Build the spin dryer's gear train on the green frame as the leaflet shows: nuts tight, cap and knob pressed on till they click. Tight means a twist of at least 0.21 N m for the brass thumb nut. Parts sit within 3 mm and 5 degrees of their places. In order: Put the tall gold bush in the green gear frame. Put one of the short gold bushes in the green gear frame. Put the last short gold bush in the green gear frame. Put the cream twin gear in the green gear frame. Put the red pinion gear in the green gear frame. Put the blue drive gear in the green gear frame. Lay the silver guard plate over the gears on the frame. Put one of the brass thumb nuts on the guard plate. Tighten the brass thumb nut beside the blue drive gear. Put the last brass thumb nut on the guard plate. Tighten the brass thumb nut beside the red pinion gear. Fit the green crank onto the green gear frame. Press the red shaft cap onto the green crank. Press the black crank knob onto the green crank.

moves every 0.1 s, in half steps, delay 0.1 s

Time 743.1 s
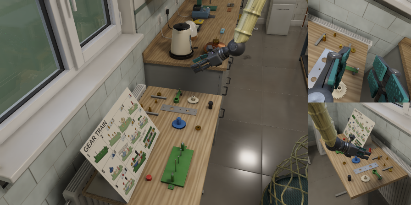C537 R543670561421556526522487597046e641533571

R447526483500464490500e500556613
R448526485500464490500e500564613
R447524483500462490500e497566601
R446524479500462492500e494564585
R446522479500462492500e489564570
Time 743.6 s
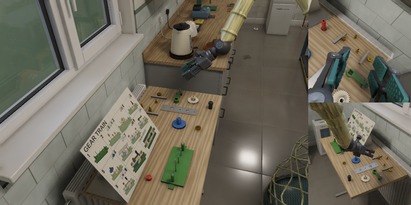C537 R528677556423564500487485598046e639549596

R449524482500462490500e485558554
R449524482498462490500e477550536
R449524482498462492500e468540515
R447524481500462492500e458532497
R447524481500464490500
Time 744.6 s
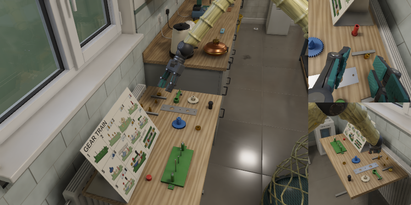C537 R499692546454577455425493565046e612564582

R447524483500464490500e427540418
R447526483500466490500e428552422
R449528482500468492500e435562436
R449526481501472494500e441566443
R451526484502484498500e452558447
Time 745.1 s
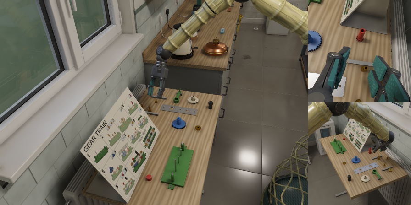C537 R485699541478580445407500538046e592579562

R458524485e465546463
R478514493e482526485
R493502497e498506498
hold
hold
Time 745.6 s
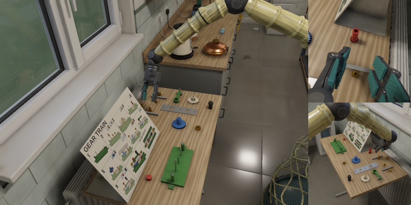C537 R479702539479580444407500536046e588586557

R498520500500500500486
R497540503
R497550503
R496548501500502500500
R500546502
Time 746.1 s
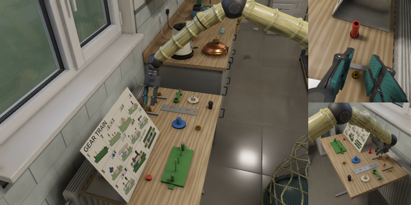C537 R478712539479580444407500536032e585593557

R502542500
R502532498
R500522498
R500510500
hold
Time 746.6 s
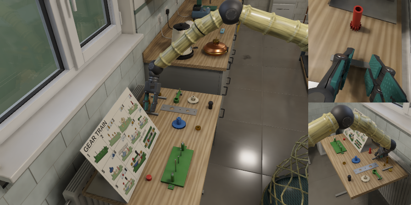C537 R478720539479580444407500536032e583598558

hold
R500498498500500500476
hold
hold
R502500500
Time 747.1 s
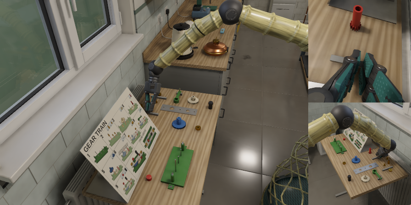C537 R478720539479580444407500536006e583598558

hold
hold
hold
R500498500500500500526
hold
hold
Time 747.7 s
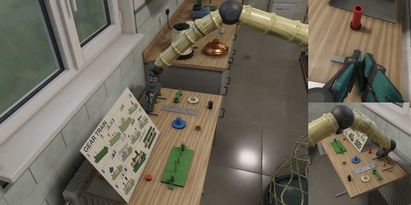C537 R478720539479580444407500536025e583598558

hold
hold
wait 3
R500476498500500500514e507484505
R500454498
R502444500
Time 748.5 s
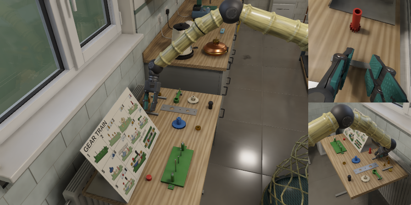C537 R478715539479580444407500536046e584595558

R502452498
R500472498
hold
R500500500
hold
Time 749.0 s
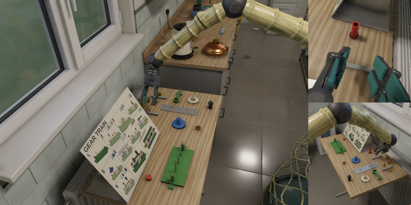C537 R478709539479580444407501536046e586591557

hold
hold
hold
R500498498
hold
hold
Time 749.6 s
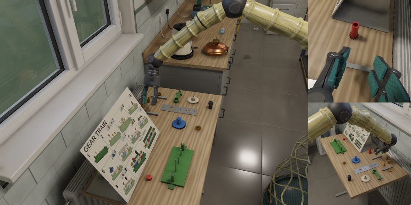C537 R478708539479580444407500536046e586590557

hold
R499500506500508502500
R499500515500516502500
R499498523500524500500
R498498529500530500500
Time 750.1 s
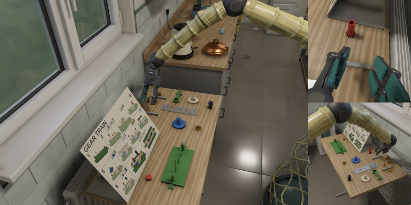C537 R478708542472580447412500547046e587588558

R497498531500534500500
R497498531500536500500
R497500531502536500500e512480508
R497500533502536500500e512480508
R497498533500536500500e508482500
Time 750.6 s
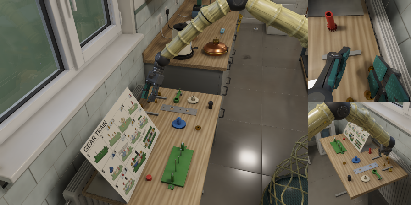C537 R476708551456580460432500573046e590582560

R497500531500536500500
R496500529502534502500
R496498529502534502500
R497498531500534500500
R498500529500532500500
